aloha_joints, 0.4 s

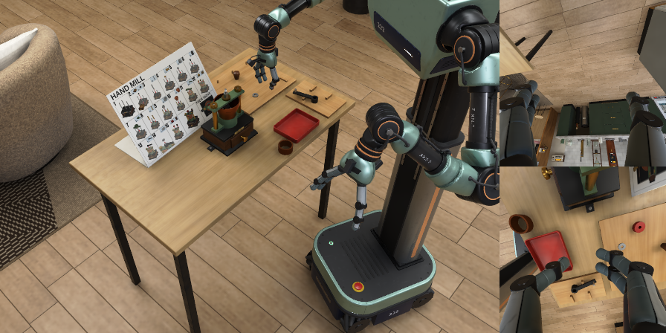R joints -25 55 108 50 -76 91, 318 -446 181, 0 0 -100, 24 -97 0, 38, tips 0 -28 145, 12 27 147, -12 27 147. L joints 7 36 132 31 -108 -58, 470 333 411, 44 8 -89, -18 98 0, 126, tips 0 75 145, 12 -74 147, -12 -74 147. Torso joints 920. Base. Camera 937 993 1382, -24 -64 -73, -93 37 -2
[0.127, 0.625, 2.311, 0.532, -1.881, -1.014, 1.00, 0.000, 0.075, 0.145, 0.012, -0.074, 0.147, -0.012, -0.074, 0.147, -0.435, 0.967, 1.882, 0.877, -1.326, 1.594, 0.30, 0.000, -0.028, 0.145, 0.012, 0.027, 0.147, -0.012, 0.027, 0.147, 0.920, 0.000, 0.000, 0.000]

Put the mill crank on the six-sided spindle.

[0.127, 0.624, 2.310, 0.532, -1.881, -1.014, 1.00, 0.000, 0.075, 0.145, 0.012, -0.074, 0.147, -0.012, -0.074, 0.147, -0.583, 1.015, 1.894, 0.872, -1.180, 1.329, 0.31, 0.000, -0.028, 0.145, 0.012, 0.027, 0.147, -0.012, 0.027, 0.147, 0.920, 0.000, 0.000, 0.000]
